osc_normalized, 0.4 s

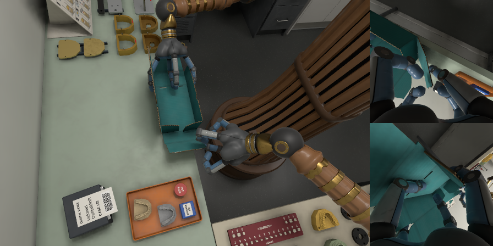R 595 -76 882, -1 80 -59, -1 59 80, 32, tips 0 -31 178, 76 -6 184, 0 20 179, -92 -2 180. L 552 208 917, 59 -31 -75, -66 35 -66, 17, tips 0 2 180, 35 0 132, 0 -34 132, -35 0 132. Base. Camera 744 397 1624, -19 -37 -91, -97 20 12

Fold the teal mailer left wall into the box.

[0.000, 0.000, 0.000, 0.000, 0.000, 0.000, 0.60, 0.000, -0.019, 0.013, 0.000, 0.000, 0.000, 0.000, 0.000, 0.000, -0.017, 0.026, -0.003, 0.077, -0.144, 0.141, -0.226, 0.328, 0.185, 0.85, 0.000, 0.000, 0.000, 0.000, 0.000, 0.000, 0.000, 0.000, 0.000, 0.000, 0.000, 0.000, 0.000, 0.000, 0.000]
